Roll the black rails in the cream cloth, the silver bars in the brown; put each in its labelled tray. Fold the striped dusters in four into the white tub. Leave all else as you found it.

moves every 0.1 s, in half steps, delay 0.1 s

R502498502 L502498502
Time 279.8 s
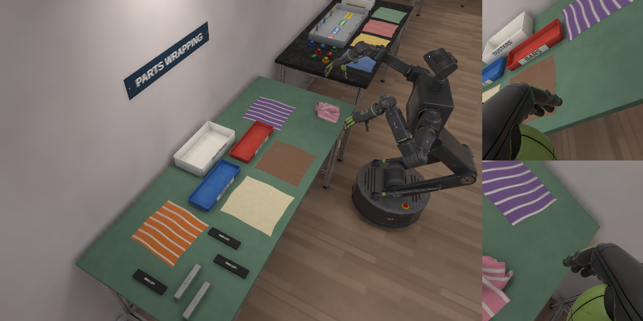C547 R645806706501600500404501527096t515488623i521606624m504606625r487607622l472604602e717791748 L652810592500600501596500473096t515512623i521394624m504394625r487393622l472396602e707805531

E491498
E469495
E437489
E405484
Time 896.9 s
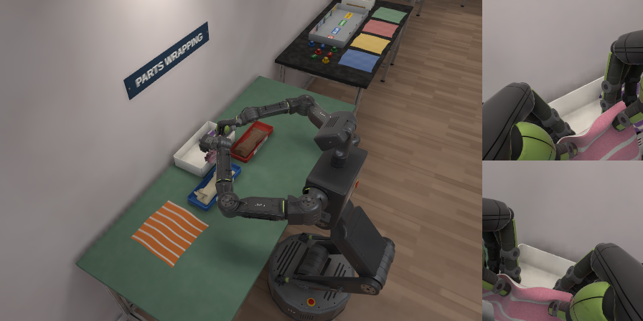C547 R468813574461588472415477548000t515537626i521553626m504551627r487547622l472549610e582780601 L459811559500592539581523446000t515464625i521450625m504453626r487453622l472451609e488791452

R471522518502502503500 L473522517502498503500
R473522517502500503500 L474524516502500503500
R474524516502500503500e483512487 L473524514502500503500
R478524514502500503500e483508487 L478526514502500503500
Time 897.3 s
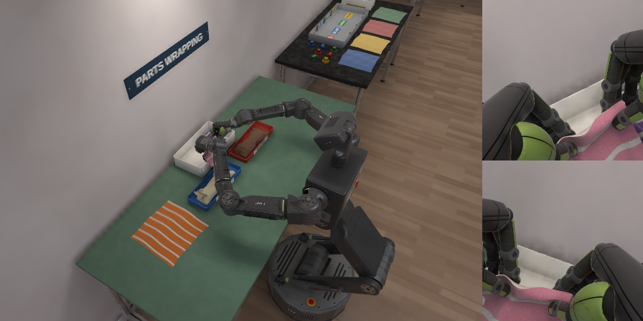C547 R462819578459587473416475548000t515537626i521553626m504551627r487547622l472549610e577783598 L452817563498592540581525446000t515464625i521450625m504453626r487453622l472451609e489793456

R481526514 L480528513
R481528511501502502500 L481528511
R483530510502502503500 L483528510504500502500
R485530509 L485530509
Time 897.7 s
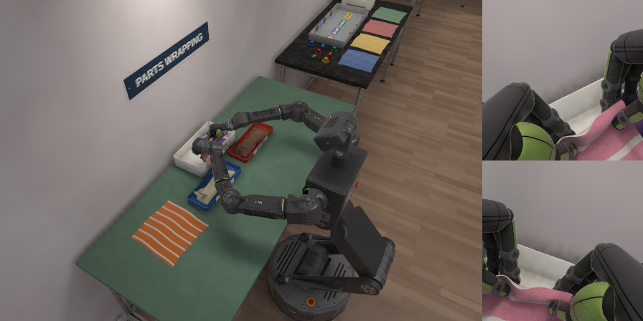C547 R457826581458587474416473548000t515537626i521553626m504551627r487547622l472549610e574786596 L447823567497591541580526446000t515464625i521450625m504453626r487453622l472451609e490796459

R486528508501500502500 L486528508
R487526510501500502500 L486526508502500503500
R486526508502500503500 L488528507
R486526508 L488526507502498503500
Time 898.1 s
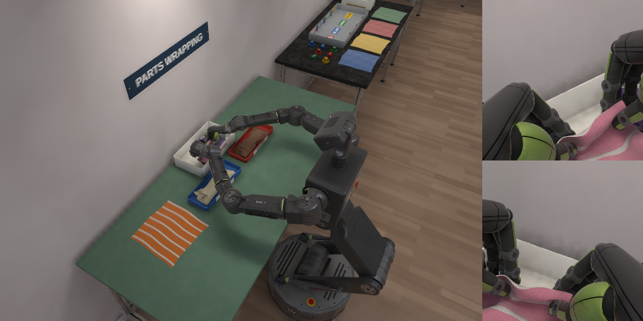C547 R453833583456586475417472547000t515537626i521553626m504552627r487547622l472549610e571790593 L444830569496591542580528447000t515464625i521450625m504453626r487453622l472451609e492799462

R488524507502500503500 L487524506502498503500
R488522507 L487524506502500503500
R488522507502502503500 L488522507502500503500
R490520506503502505500 L490520506502500503500
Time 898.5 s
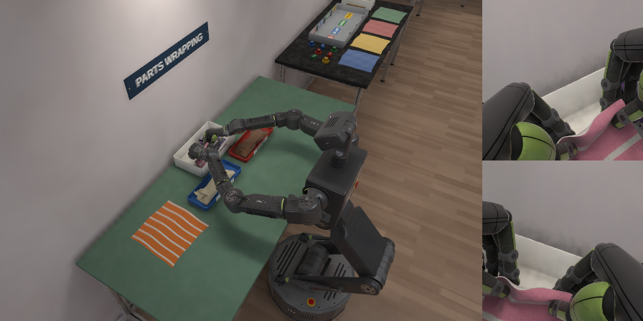C547 R449839585455586476417470547000t515537626i521553626m504552627r487547622l472549610e568794590 L440836571494590543579531447000t515464625i521450625m504453626r487453622l472451609e493802465

R491518508503500505500 L490518506502500503500
R488516507502500503500 L490516506502500503500
R491512505502500503500 L490512504502500503500
R497504502 L495506503
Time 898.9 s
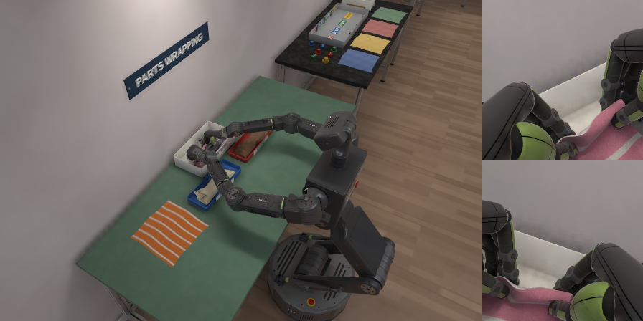C547 R446843587452585477418467547000t515537626i521553626m504552627r487547622l472549610e565797586 L437841573492589545579533448000t515464625i521450625m504453626r487453622l472451609e495804469

R501500502 L500500500
hold
hold
hold
hold
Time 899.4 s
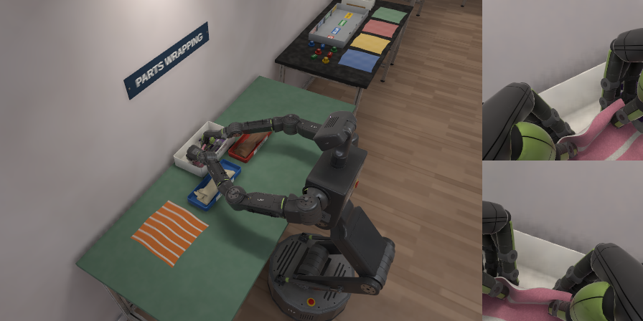C547 R446844588452585477418466546000t515537626i521553626m504552627r487547622l472549610e564798585 L437841573491589545578534448000t515464625i521450625m504453626r487453622l472451609e496805470

hold
R505496497
L502496496
hold
R505498497
hold
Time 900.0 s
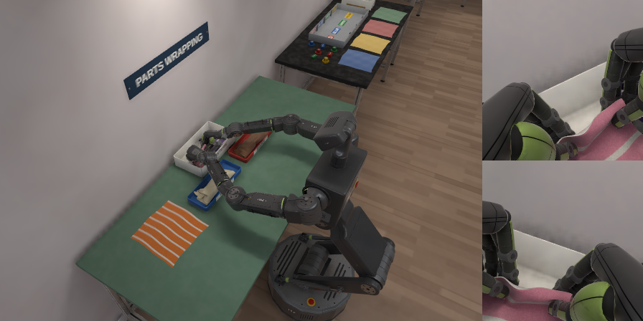C547 R446844588452585477418466546000t515537626i521553626m504552627r487547622l472549610e564798585 L437841573491589545578534448000t515464625i521450625m504453626r487453622l472451609e496805470

L503498498501500502500
R502498499 L502500499
R500500500503502501500 L500502500499498503500
R500502500504502502500 L497502502
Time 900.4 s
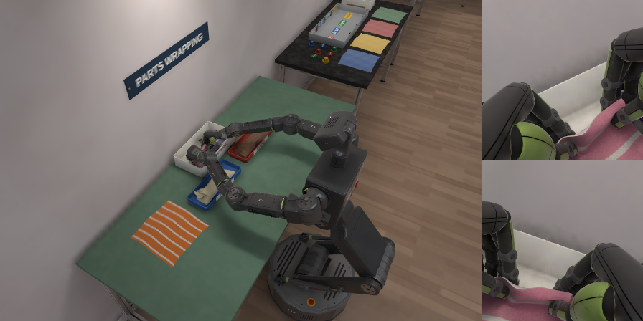C547 R446844588452585478418466547000t515537626i521553626m504552627r487547622l472549610e564798585 L437842573491589545578535448000t515464625i521450625m504453626r487453622l472451609e496805470

R498504501506504501500 L497506502500498504500
R496506500 L498504504499498506500
R497504499504504500500 L497506502499498506500
R500502500 L497502502500498504500
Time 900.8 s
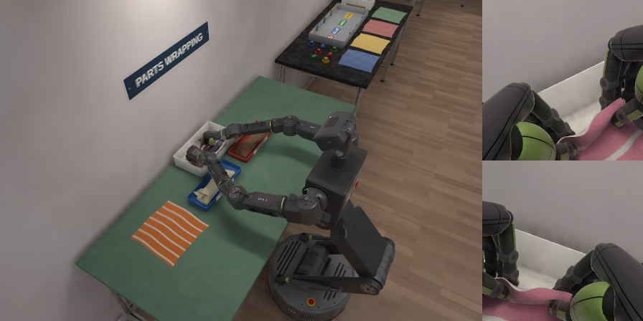C547 R444845589451585481420464547000t515537626i521553626m504552627r487547622l472549610e563799583 L435843574488589544578536449000t515464625i521450625m504453626r487453622l472451609e497805472

R500500500503502501500 L501502502499498503500
R502500499
L503498498
hold
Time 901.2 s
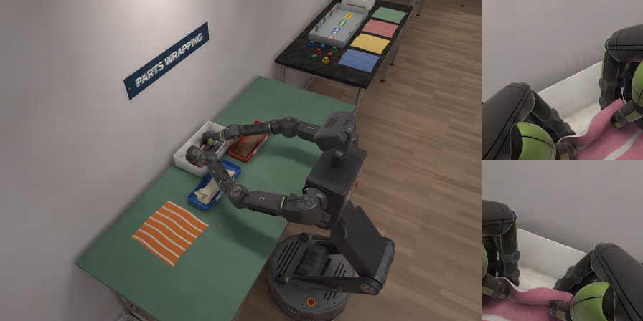C547 R443846589450585484420463548000t515537626i521553626m504552627r487547622l472549610e562799581 L434844575485589544578538450000t515464625i521450625m504453626r487453622l472451609e498806474

hold
R502496496501500502500t501521492i499489496m500493496r500502500l500502500 Lt501481493i499510496m500503497r500498500l500498501
Rt501508497i500500499m500503498r500509501l499507500 L502498499t501493496i500496500m500493499r500491500l498491502
R500496496t500493498i500511499m500514499r499516501l499517500 L500498500501498502500t500506499i500486501m500482500r499481500l499482501
R500496496503502501500t500487498i500517500m500516498r500519501l500518500 Lt500511499i500481501m500484500r500480500l500479500
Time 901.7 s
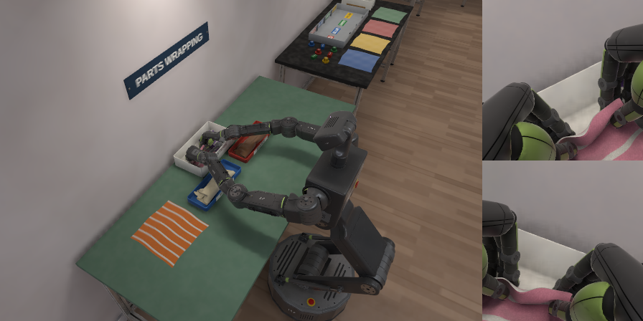C547 R443846589450585484421462548001t515538626i521553626m504553627r487550622l472551610e562800581 L434844575485589544578538450000t515465625i521450625m504451625r487451622l471448610e498806474

R500496496t500484499i499516499m500515499r501512499l501512500 L502496499t500513500i500484498m500485500l502486499
R500498496501502502500t500491500i500508499m500507499r501508499l501508499 L500496500t500508500i500490499
R499496498m500502500 L498496501t500502500i500497499
R500496500501500502500i500499500m500499500r500502500 L500496500503498501500
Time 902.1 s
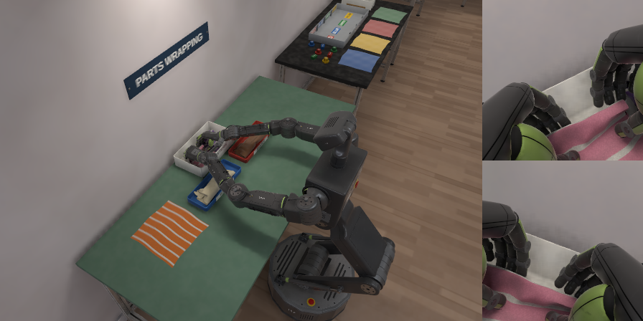C547 R442846589449585486422461548031t515524624i521570625m504570625r488568622l472570609e560800579 L433844575484588544578539451029t515476624i521431625m504432625r487431622l472429609e498805475

R500496500 L500496500
R500496500501500502500 L498498501501500502500
R498496501502500503500 L498496504
R498496501 L497496502501500502500
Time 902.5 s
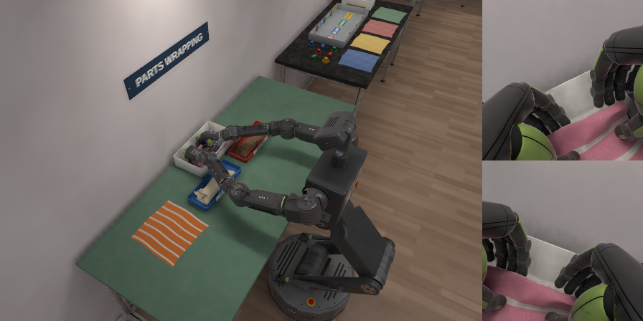C547 R441846589448584486422460548029t515524624i521569625m504569625r488570622l472572609e560800578 L432844576483588545578540452029t515475624i521431625m504431625r487431622l472429609e499805476

R497496499501500502500 L497496502
R497494502 L497496502502500503500
R497496502501500502500 L497494502
R497496502502500503500 L496496500501498502500
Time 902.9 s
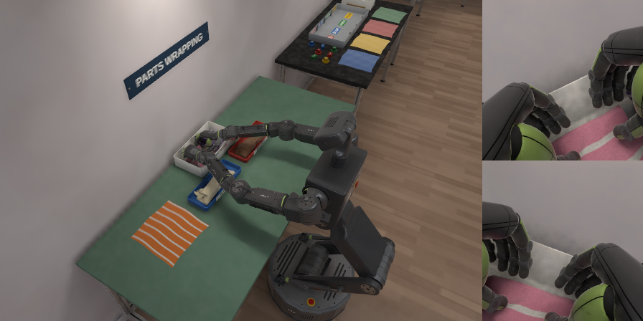C547 R439846590447584487422459547029t515524624i521569625m504569625r488570622l472572609e558800575 L431844577482587546577541452029t515475624i521431625m504431625r487431622l472429609e500805479

L498496501
hold
hold
hold
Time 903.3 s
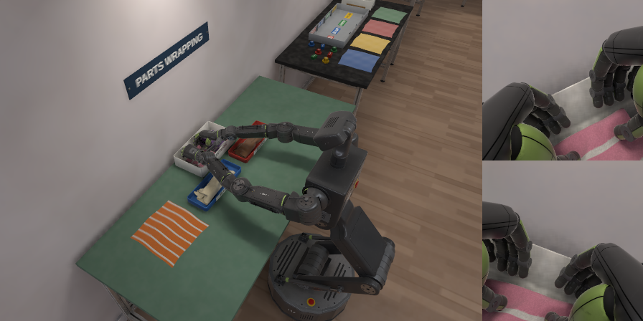C547 R438846591446583487423457547029t515524624i521569625m504569625r488570622l472572609e556801572 L429844578481587546578542453029t515475624i521431625m504431625r487431622l472429609e501804481

hold
hold
L507498496
hold
hold
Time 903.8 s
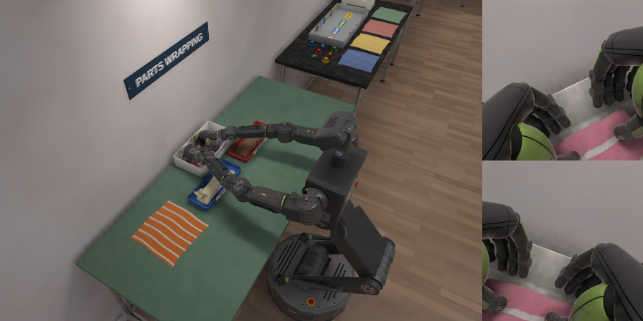C547 R438846591446583487423457547029t515524624i521569625m504569625r488570622l472572609e556801572 L430844578481587546577542453029t515475624i521431625m504431625r487431622l472429609e501804481

L505496497
hold
R508494498
R508486498 L505488497500502500500
R509478499497500499500 L507480496502502499500
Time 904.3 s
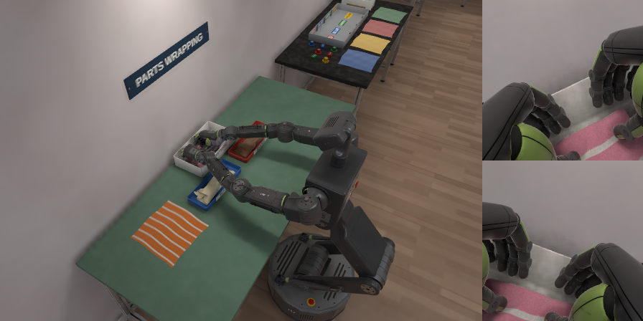C547 R438846591446583487423457547029t515524624i521569625m504569625r488570622l472572609e556800573 L430844578481587546577542453029t515475624i521431625m504431625r487431622l472429609e501804481

R514468501496500500500 L507472493
R519460500496500500500e516472534 L510466489502502496500e482486478
R523458503498500497500 L512460488
R523458503499500494500 L512458488498504497500
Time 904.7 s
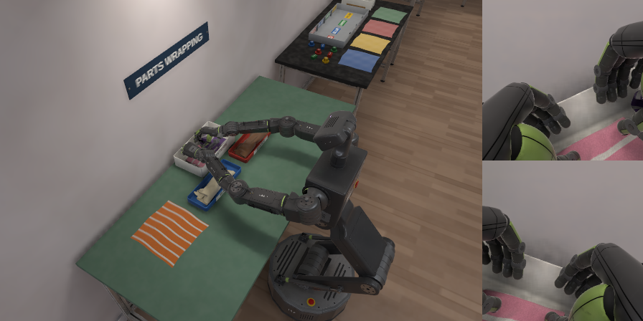C547 R440839592446583485423459548029t515524624i521569625m504569625r488570622l472572609e559796578 L431837577483586548578541452029t515475624i521431625m504431625r487431622l472429609e498802477

R528458504501502490500 L515460486494504494500
R532456506505504485500 L516458483491504494500
R537454510507506481500 L518456480491506494500
R541454510507504481500 L520454476491506494500
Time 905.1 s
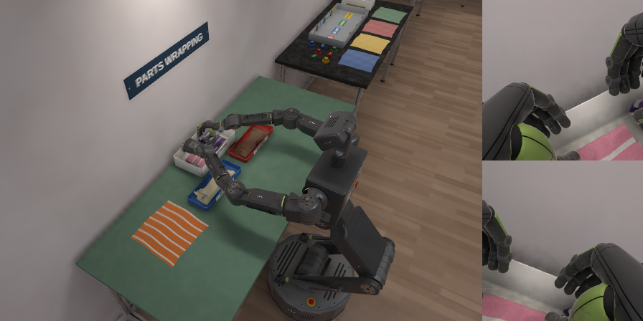C547 R446830594454588488421465549029t515524624i521569625m504569625r488570622l472572609e563789585 L433829574488589544578536448029t515475624i521431625m504431625r487431622l472429609e495798472

R546454514507504484500 L523454472489504493500
R548456517507504484500 L523456472490504495500
R542464514505504485500 L519462477492504495500
R529476508503502489500 L516474483495502496500
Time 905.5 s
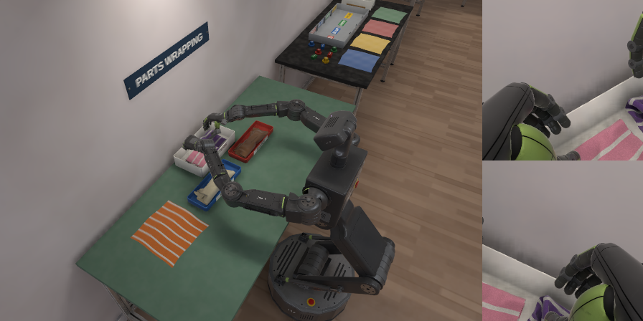C547 R455821598465593495418472551029t515524624i521569625m504569625r488570622l472572609e569780591 L438820568493592538577529443029t515475624i521431625m504431625r487431622l472429609e492793466

R515488502 L508486490
hold
hold
hold
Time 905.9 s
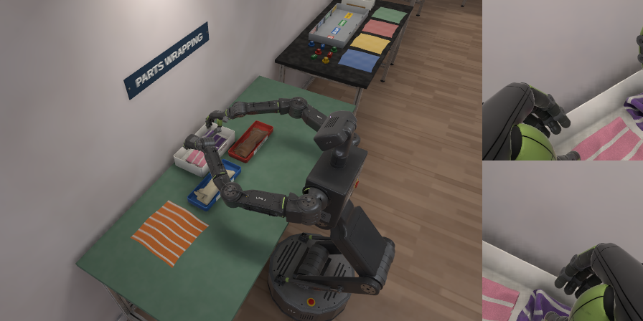C547 R458819599468595495418475551029t515524624i521569625m504569625r488570622l472572609e571777593 L439818566495593536577526442029t515475624i521431625m504431625r487431622l472429609e491791464

L503496498
hold
R499502503503502501500t500504500i500496500m500495500r500495500l500495500
R494512506506502499500e487500487
R489524509510502496500t500504500i500496500m500495500r500495500l500495500
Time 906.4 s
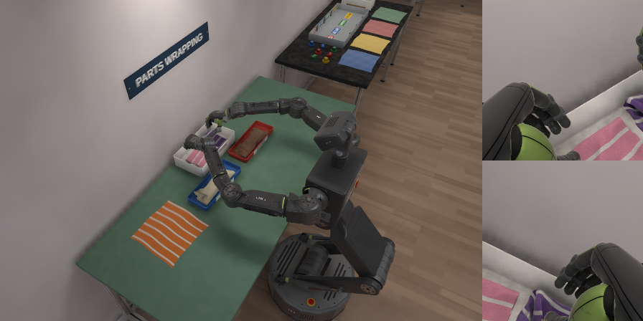C547 R458819599468595496418474551028t515525624i521568625m504568625r488569622l472571609e571778593 L439817566495593536577527442029t515475624i521431625m504431625r487431622l472429609e491791464

R484532512512504497500t500503500i500496500m500496500r500496500l500496500
R482540513514504496500t499503500i500496500
R482542513515504498500t500499500i500501500m501500500
R486542511515504498500t500504499i500498499m500499499
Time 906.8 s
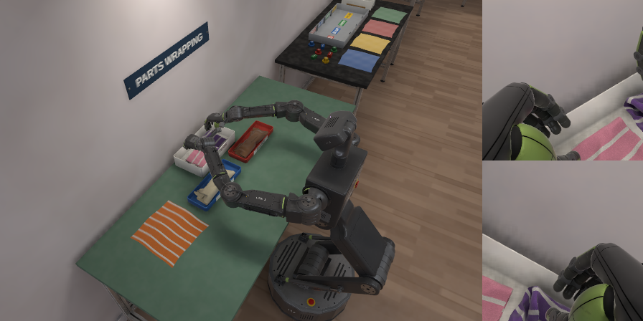C547 R454827603471595505418472551018t515530624i521563625m504562625r488563622l472565609e566780588 L439818566495593536577527442029t515475624i521431625m504431625r487431622l472429609e491791464

R486542508512504497500t500502500i500499500m500499500
R490538506510504496500t500505499i500497500m500498500
R493530504508502498500t501510497i500495499m500497499
R498516501504502500500t500498500i500501500m500501500
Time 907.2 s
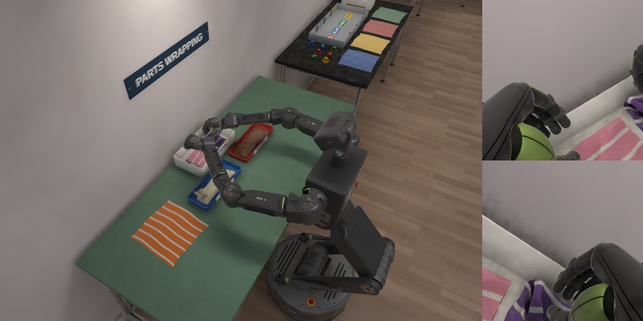C547 R451836605473595514419470550014t515532624i521562625m504561625r488562622l472564609e560786581 L439818566495593536577527442029t515475624i521431625m504431625r487431622l472429609e491791464

R502504499t500502500i500499500m500499500
Rt500506499i500497499m500499500
Rt501513496i500493498m500496499
Rt499495502i500502501m500502501
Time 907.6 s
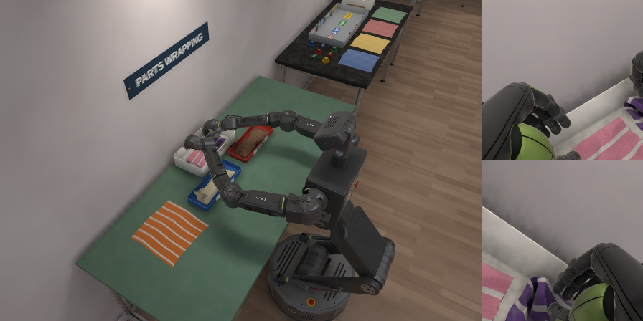C547 R450839606474595516419469550008t516537623i521559625m504560625r488562622l472564609e559788580 L439817566495593536577527442029t515475624i521431625m504431625r487431622l472429609e491791464

R503500498m500503501
R502504496
R502508496t500496501
R501508494
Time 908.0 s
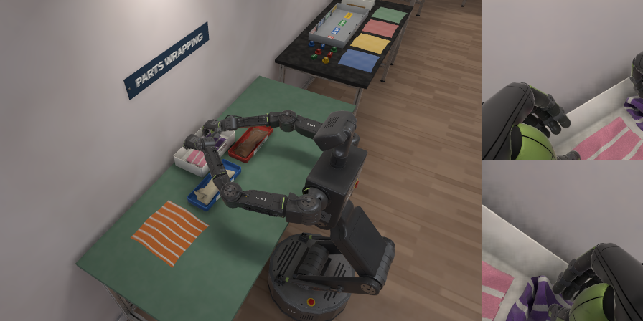C547 R450840606474595516419469550013t515533624i521561625m504561625r488562622l472564609e559788579 L439818566495593536577527442029t515475624i521431625m504431625r487431622l472429609e491791464

R500508496
R500508496
R502508496
R503508493
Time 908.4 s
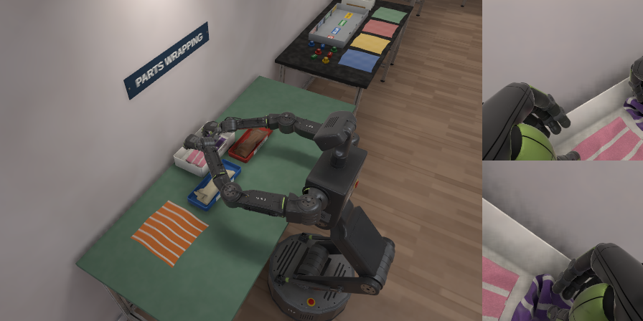C547 R449842605474595516419469550014t515532625i521561626m504562625r488562622l472564609e557790577 L439818566495593536577527442029t515475624i521431625m504431625r487431622l472429609e491791464

R501508494
R501506494
R500506493
R500506493
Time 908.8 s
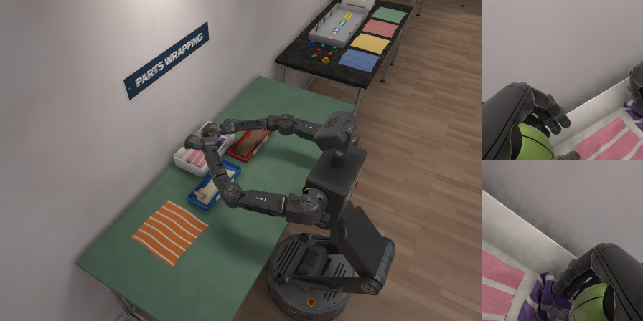C547 R449844604474595516419469550014t515532625i521561626m504562625r488562622l472564609e557791576 L439818566495593536577527442029t515475624i521431625m504431625r487431622l472429609e491791464

R502506492
R502506492
R502506492
R501506494
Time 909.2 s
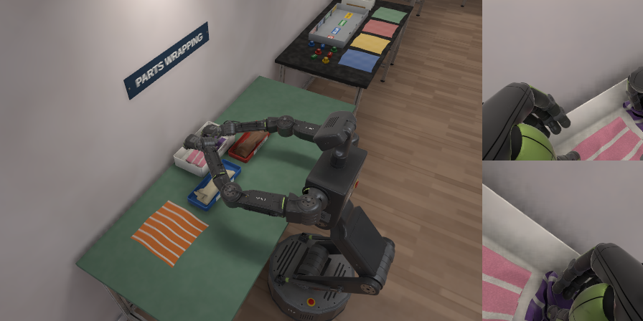C547 R448846603474595516419469550014t515532625i521561626m504562625r488562622l472564609e556792574 L439818566495593536577527442029t515475624i521431625m504431625r487431622l472429609e491791464

R502508496
R502508496
R502508496
R504508495
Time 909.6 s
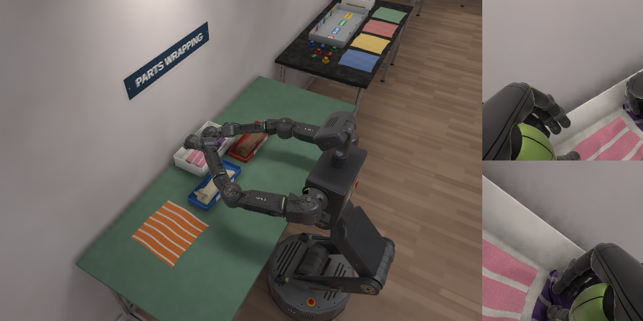C547 R447849602474595516419469550014t515532625i521561626m504562625r488562622l472564609e555794572 L439818566495593536577527442029t515475624i521431625m504431625r487431622l472429609e491791464

R505508497
R506506499
R505504497
hold
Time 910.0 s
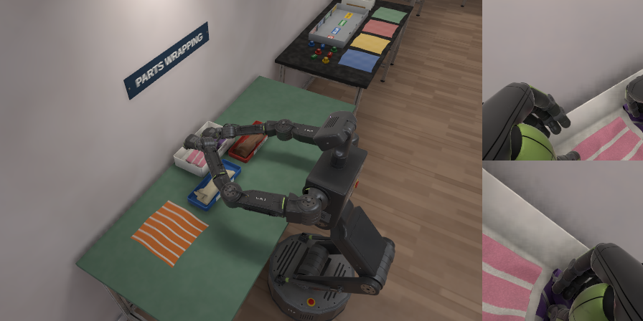C547 R447850602474595516419469550013t515533624i521561626m504562625r488562622l472564609e554795571 L439817566495593536577527442029t515475624i521431625m504431625r487431622l472429609e491791464

R504498500t500498500
hold
Rt501497500
hold
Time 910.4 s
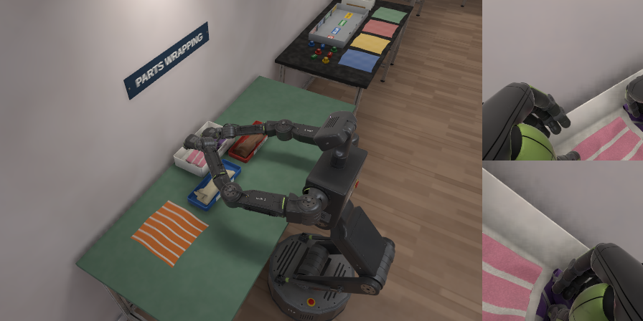C547 R447850602474595516419469550013t515533624i521561626m504562625r488562622l472564609e554795571 L439818566495593536577527442029t515475624i521431625m504431625r487431622l472429609e491791464

hold
hold
R505492497t500489501i500508500m500508500r500508500l501508500
R505484497501498502500t500481501i500514500m500514500r500511500l500513501
R506476499t500480500m500512500r500511500l500512500
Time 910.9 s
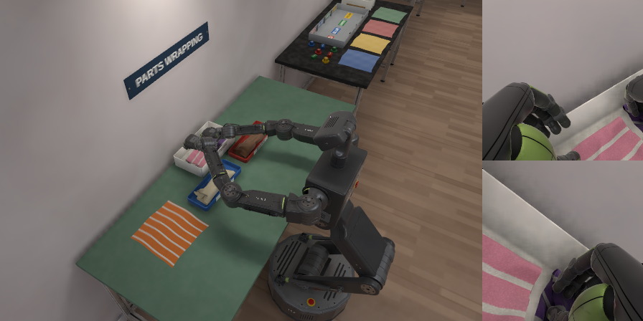C547 R447850602474595516419469550022t515528624i521565626m504565625r488566622l472568609e554795571 L439818566495593536577526442029t515475624i521431625m504431625r487431622l472429609e491791464

R509468499t500490500r500507500l500507500
R510462496t500500499r500504500
R510460496497500499500t500505500
R515458498494498499500
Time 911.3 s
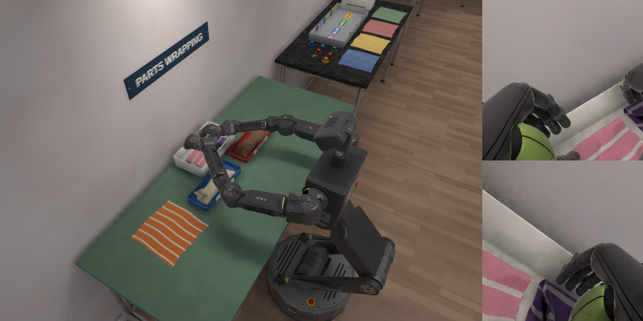C547 R448843602473595516419469549045t515515624i521575626m504575625r488575622l472578609e557791576 L439817566495593536577527442029t515475624i521431625m504431625r487431622l472429609e491791464

R522454501492498498500
R531452505491498496500
R537448508491498496500
R547444511491498496500e536466544
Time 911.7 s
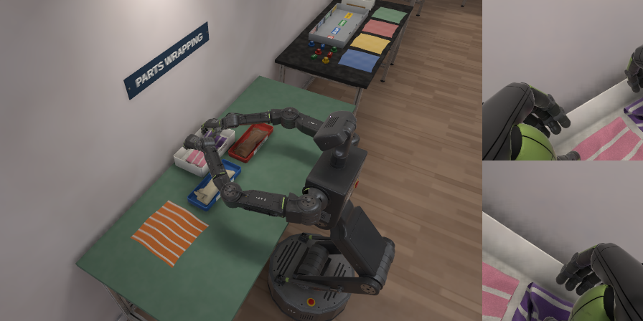C547 R453833602475596511418473550041t515518624i521575626m504575625r488576622l472578609e561786583 L439818566495593536577527442029t515475624i521431625m504431625r487431622l472429609e491791464

R550444512491498496500e537464541
R541454510492498498500
R532470506493498497500
R518482503
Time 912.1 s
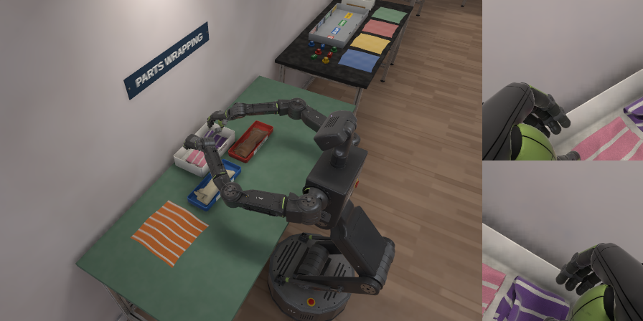C547 R462823605477597504417478551041t515518624i521575626m504575625r488576622l472578609e570778592 L439818566495593536577527442029t515475624i521431625m504431625r487431622l472429609e491791464

hold
hold
hold
hold
hold
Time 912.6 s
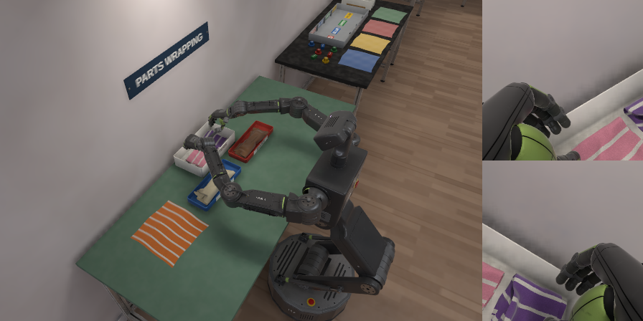C547 R463822605477597503416479551041t515518624i521575626m504575625r488576622l472578609e572777594 L439818566495593536577527442029t515475624i521431625m504431625r487431622l472429609e491791464

hold
R502498499
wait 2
R501508497502502499500t500505500i500494500m500495500r500495500l500495500
R499520498
R499532498504502500500t500505500i500494500m500495500r500495500l500495500
R497538499506502499500t500504500i500494500m500495500r500495500l500495500
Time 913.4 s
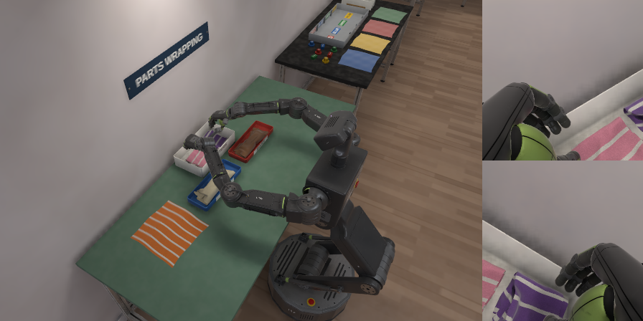C547 R462825605478597505417479551033t515522624i521570626m504571625r488572622l472573609e571779593 L439817566495593536577527442029t515475624i521431625m504431625r487431622l472429609e491791464

R498538497506502499500t500504500i500494500m500495500r500495500l500495500
R498536497506502499500t500504500i500494500m500495500r500495500l500495500
R500536496505502497500t500504500i500494500m500494500r500495500l500495500
R501532497505502497500t499504500i500494500m500495500r500495500l500495500
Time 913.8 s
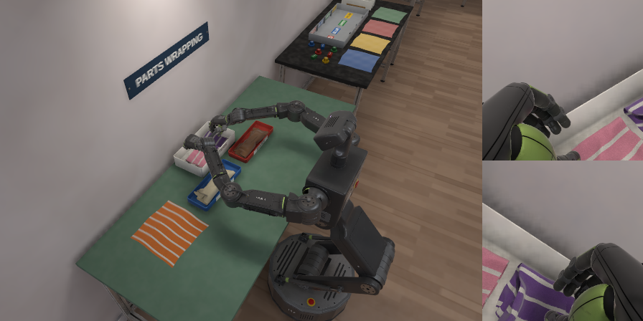C547 R462833605479597509417478551023t516526624i521564626m504566626r488566622l472568609e569783591 L439818566495593536577527442029t515475624i521431625m504431625r487431622l472429609e491791464

R500528500t499504500i500494500m500494500r500495500l500494500
R501528497503500501500t500505500i500494500m500494500r500495500l501494500e495510491
R502524499t500505500i500494500m500494500r500495500l501494500
R502522499t500505500i500493500m500494500r500495500l500494500
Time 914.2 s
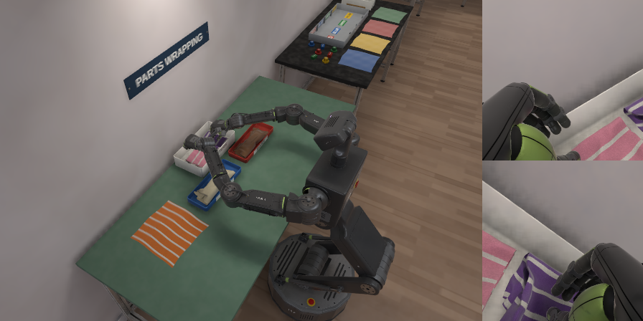C547 R461840605481597512417477551011t515531624i521557626m504559626r488560622l472562609e567786590 L439817566495593536577526442029t515475624i521431625m504431625r487431622l472429609e491791464

R503524498t500505500m500494500r500495500l500495500
R503518498t500505500r500495500l500495500
R502512499t500505500r500495500
R502506499t500505500
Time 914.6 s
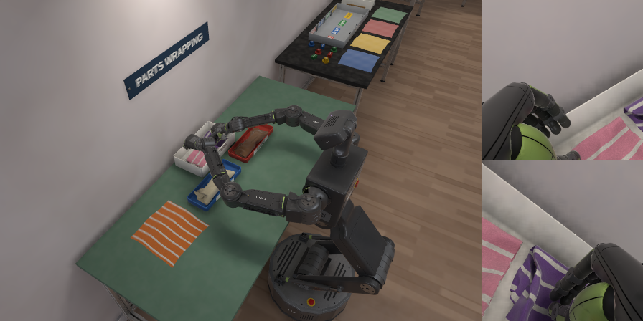C547 R461846605480597512417477551000t515537625i521550626m504552626r488554622l472555609e567788589 L439818566495593536577526442029t515475624i521431625m504431625r487431622l472429609e491791464

R503502498t500502499m500499499
Rt501507498i500496499m500498499
Rt501511496i499494497m500497498
Rt502517493i499490496m500496498
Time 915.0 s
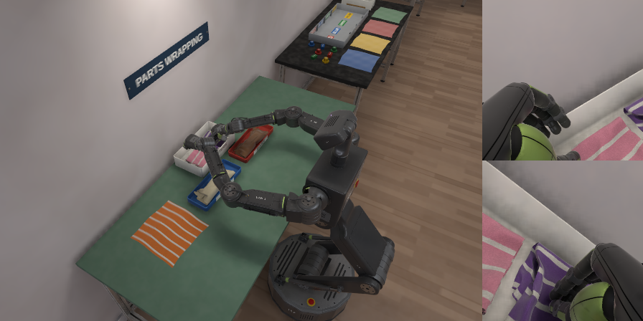C547 R461847605480597512417477551000t515541624i521551626m504550625r488551622l472553609e567789589 L439818566495593536577527442029t515475624i521431625m504431625r487431622l472429609e491791464

Rt501509497i499495498m500498499
R502500499t501503499i500499499m500500501
R502504499t501502499
R503506498i501500500
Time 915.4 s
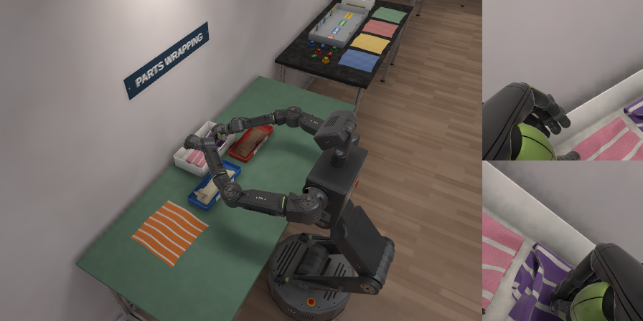C547 R461847605481597512417477551000t514541624i521549625m504549625r488551622l472553609e567789589 L439817566495593536577527442029t515475624i521431625m504431625r487431622l472429609e491791464

R503506498
R502506499
R502506499m500500499
R503506498
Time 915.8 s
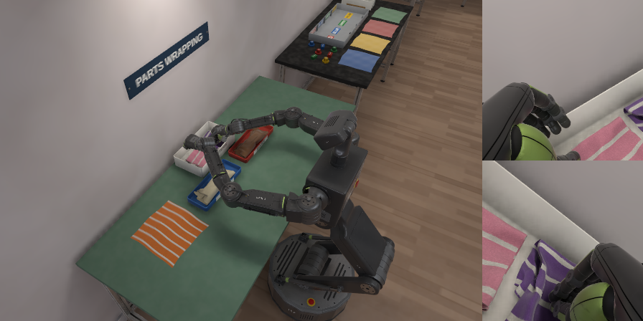C547 R461849605481597512417477551000t514540624i522549625m504549625r488551622l472553609e567791589 L439818566495593536577527442029t515475624i521431625m504431625r487431622l472429609e491791464

R503508498
R503508498
R503506498501500497500t501509497i499495498m500497499r500496500l500496500
R502498499500500500500t502515494i499491496m500495498
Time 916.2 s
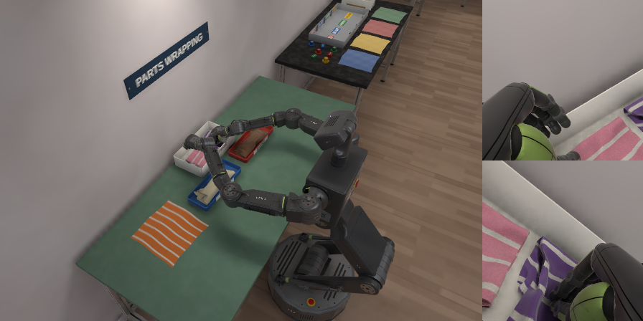C547 R461851605480597512417477551000t514540624i522549625m504549625r488551622l472553609e567791588 L439817566495593536577527442029t515475624i521431625m504431625r487431622l472429609e491791464

R502496499t502516494
R503498501500500500500t503516494
Ri498493497
hold
